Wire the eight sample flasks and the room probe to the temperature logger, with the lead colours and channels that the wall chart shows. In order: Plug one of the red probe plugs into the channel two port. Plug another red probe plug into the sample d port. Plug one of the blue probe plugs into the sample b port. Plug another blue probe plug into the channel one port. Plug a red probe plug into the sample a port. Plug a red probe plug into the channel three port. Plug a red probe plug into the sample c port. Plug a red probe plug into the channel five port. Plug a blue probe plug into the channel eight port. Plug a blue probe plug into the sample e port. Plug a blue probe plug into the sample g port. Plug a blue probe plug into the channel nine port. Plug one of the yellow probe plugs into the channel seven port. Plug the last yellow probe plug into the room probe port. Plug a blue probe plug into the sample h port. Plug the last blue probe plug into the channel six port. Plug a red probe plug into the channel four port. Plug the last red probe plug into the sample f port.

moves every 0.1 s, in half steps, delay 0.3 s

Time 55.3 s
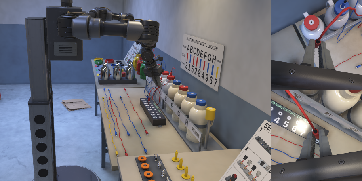C518 R546616649542589519573479435011e521532579 L534589800555582485458511410011e436523794

R505510606531518485500e489540563 L539498499485490485500
R504516604531516485500e486546560 L535504490486490486500
R500524600531516487500e482554555 L532510483488490486500
R485532580528514489500e480556545 L528518480491492489500
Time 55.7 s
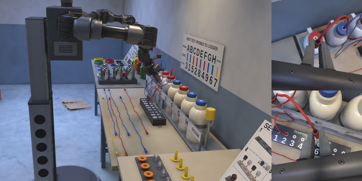C518 R547617672554579530561488422011e519540593 L543587801565573481467505406011e439527793

R468540554521510489500e481550534 L524524484494494492500
R450550525512504493500 L521530489496496495500
R440562501 L518538497
R453572491502500499500 L514542498
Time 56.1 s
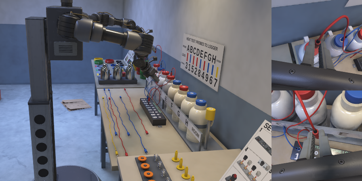C518 R545623690563567538552500415011e515551604 L550591798572566480473500404011e440532792

R475584493e484536513 L509544501
R495590498e481530523 L504544500
R505588502e478534524 L501544502
R507568501e481532517 L498532501
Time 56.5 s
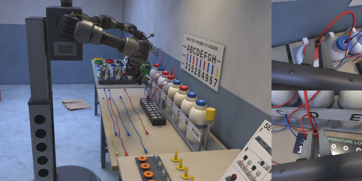C518 R536638690565565539551501414011e511561606 L553600798573566480474499404011e444538790

R504542500e487520510 L499520498
R501518497
hold
R499500498
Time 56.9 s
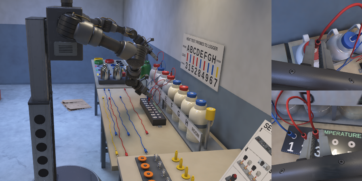C518 R537653690565565540551501414011e507567610 L553607798573566480474499403011e445542789

hold
R500502500 L498502501
R500506500 L498506501
R500510500 L498508501499500498500
